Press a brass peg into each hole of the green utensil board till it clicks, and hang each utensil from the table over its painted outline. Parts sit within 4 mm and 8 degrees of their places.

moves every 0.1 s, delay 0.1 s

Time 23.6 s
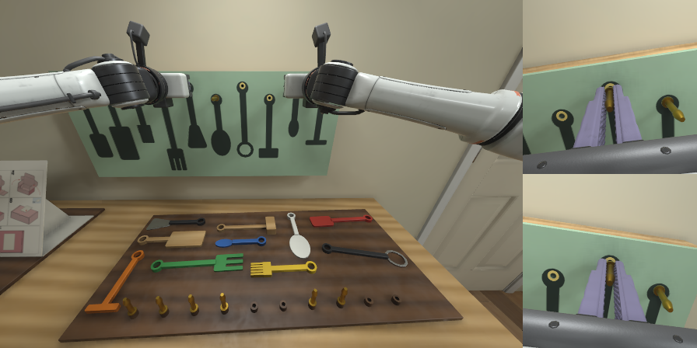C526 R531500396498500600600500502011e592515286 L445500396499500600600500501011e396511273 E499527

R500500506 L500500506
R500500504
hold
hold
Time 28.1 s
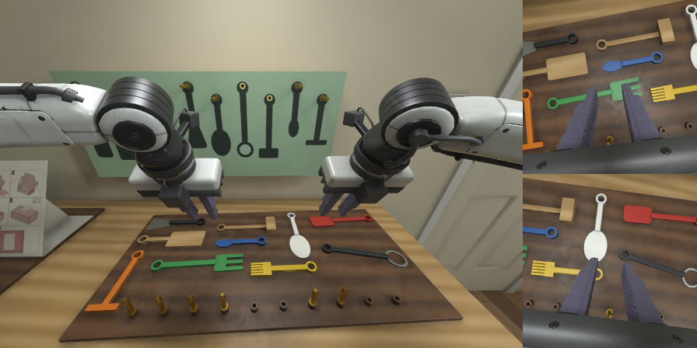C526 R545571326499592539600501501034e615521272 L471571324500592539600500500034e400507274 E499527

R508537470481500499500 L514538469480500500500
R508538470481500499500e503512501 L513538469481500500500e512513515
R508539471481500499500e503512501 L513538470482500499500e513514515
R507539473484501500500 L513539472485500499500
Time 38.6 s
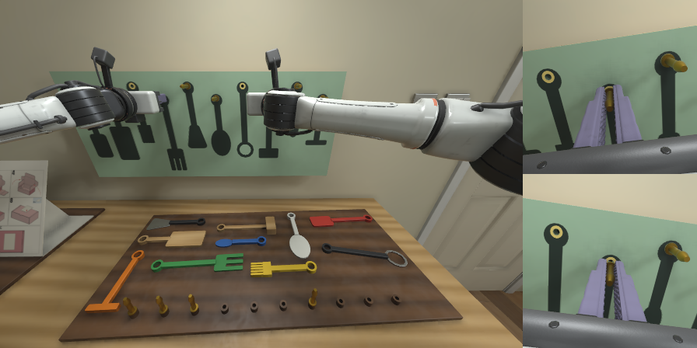C526 R509509396497499600600501503011e576514291 L424508397497500600600500503011e385520268 E499527

R500500506
R500501506
R500501506
R501501505
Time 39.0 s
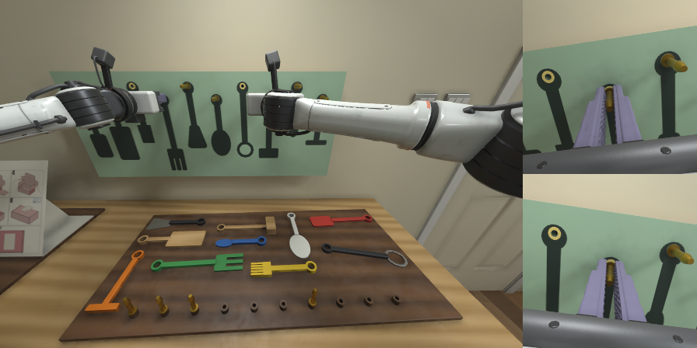C526 R509508398497498600600500503011e575514291 L424508397497500600600500503011e385520268 E499527

hold
hold
R501502509 L500502508
R501503514 L500504513
R500505516 L500505516
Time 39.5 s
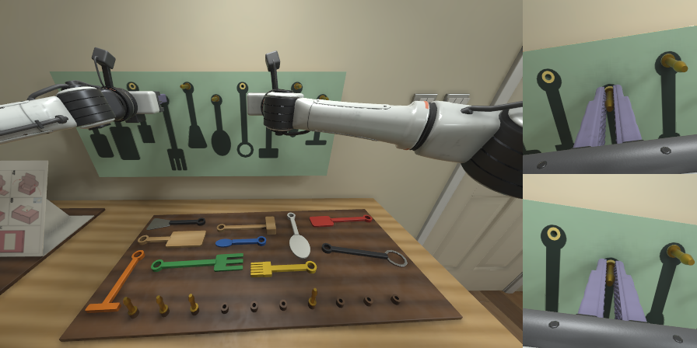C526 R509508400497498600600500503011e574515292 L424508399497500600600500503011e386520269 E499527

R500506518 L499507518
R500506518 L499508518
R500506514 L499508515
R499505506 L499505506
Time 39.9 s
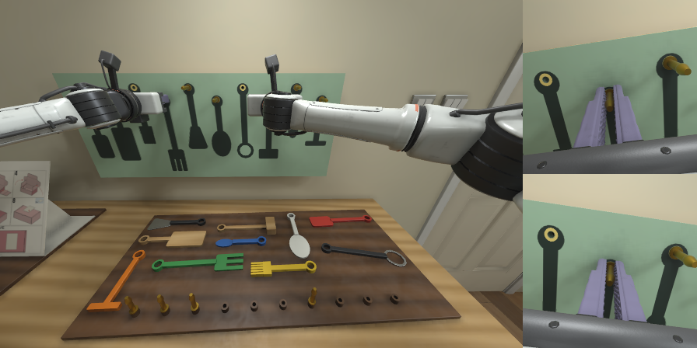C526 R509508402497498600600500503011e573516293 L424508401497499600600500503011e387521271 E499527

hold
R500505507 L500505507
hold
hold
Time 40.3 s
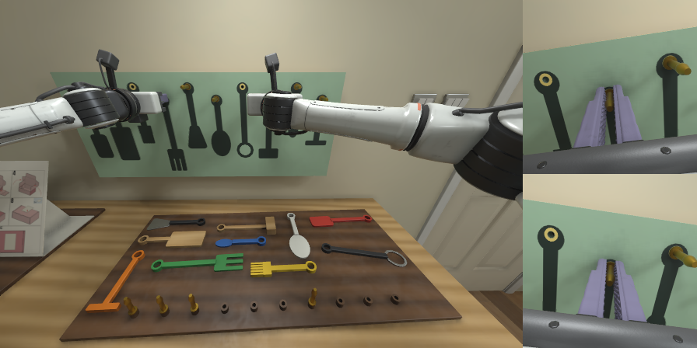C526 R509508401497498600600500503011e573516293 L424508400497499600600500503011e387521270 E499527

R500503503 L500504503
R500502499499500499500 L499504500498500500500
R500501497 L499504498
R500501496 L499503497
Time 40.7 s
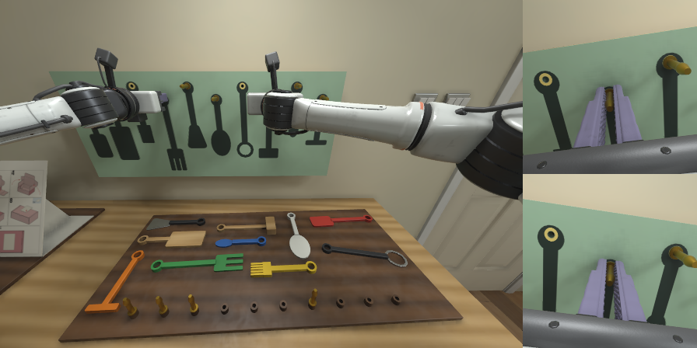C526 R509508400497498600600500503011e574515291 L424508399497499600600500503011e386521269 E499527

hold
hold
R500501496499500500523 L500500497500500500523
hold
hold
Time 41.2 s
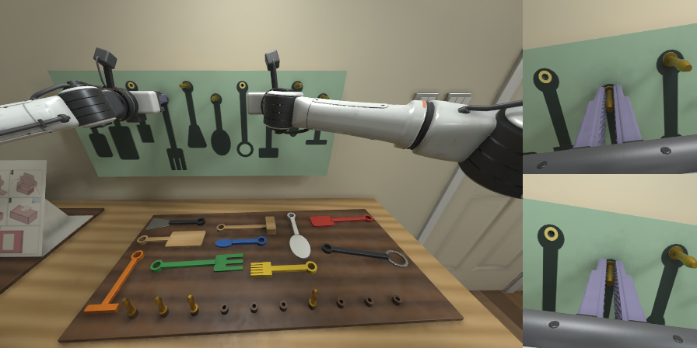C527 R509508400497498600600500503011e574514291 L424509399498500600600500502011e386520268 E499527

hold
hold
hold
R501500499 L500501499
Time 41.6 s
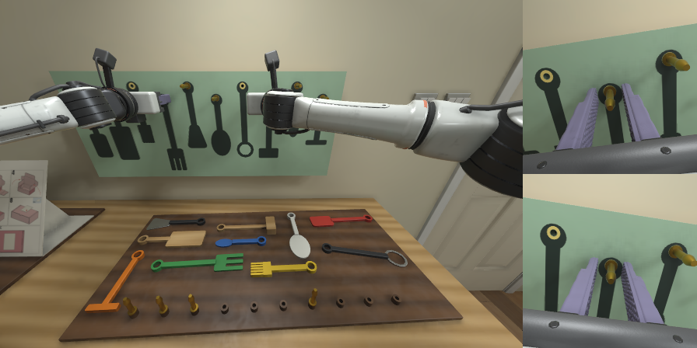C526 R509508399497499600600500503034e575514291 L424508398498500600600500502034e386521268 E499527

R501500487 L500500487
R501501473 L500500473
R502506460499500500500 L503505460498500500500e482501476
R504514454495500500500 L508514454495500500500e483500475
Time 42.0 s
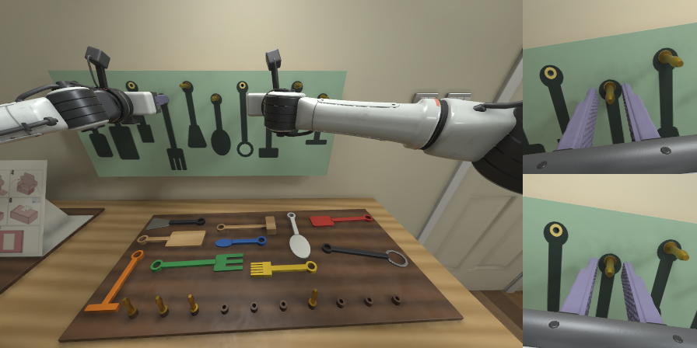C527 R510509393497499600600500503034e578513290 L424509392498500600600500502034e382522264 E499527

R508524457489500500500 L512524457490500500500e488499480
R510532463484501500500 L515532462484500500500e494494486
R509537468481501500500 L516536466481500499500
R509536469480500499500 L516536468480500499500
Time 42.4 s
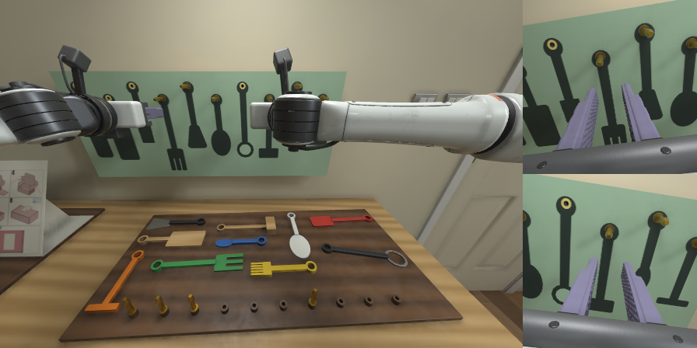C526 R513520372497517599600501503034e588511286 L429520372498518598600500502034e376520255 E499527

R509535469480500499500 L516536468480500500500
R510535469480500499500 L517535468480500500500
R509536470480500499500 L516535468480500500500
R509536470480501500500 L516536469480500500500e505490503
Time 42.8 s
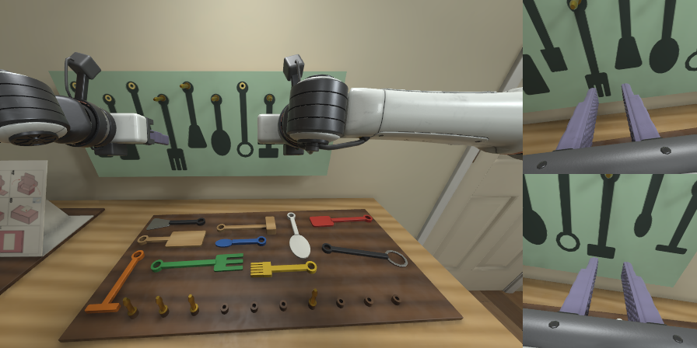C526 R517536359497545589600500503034e593511283 L436536357497546589600500503034e377517255 E499527

R509536469480501500500 L516536469480500499500e506490504
R510535469481500499500 L516535468480500499500
R510535469481500499500 L516535468481500500500
R510535470480501499500 L516535468481500500500
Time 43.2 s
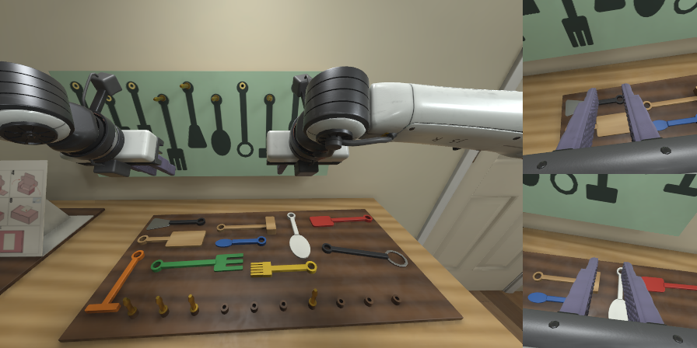C526 R520549346497566575600501503034e596512283 L442549345498567574600500502034e380514256 E499527

R509535470480501499500 L516535468480501499500
R509534469481500500500 L516534468480501499500e510496511
R509534469481500500500 L516534468481500499500e511496512
R510534469480501499500 L516534468481500500500
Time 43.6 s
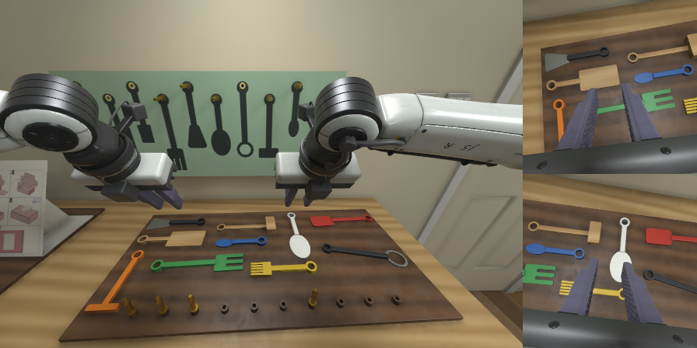C526 R525565333498585553600501502034e599517283 L449565330499586551600501501034e384513261 E499527

R509534469480501499500 L515535469480500500500
R509534470481500499500 L515534469480500499500
R509534470481500499500 L516534469481500499500
R509535470481500500500 L515535469482500499500
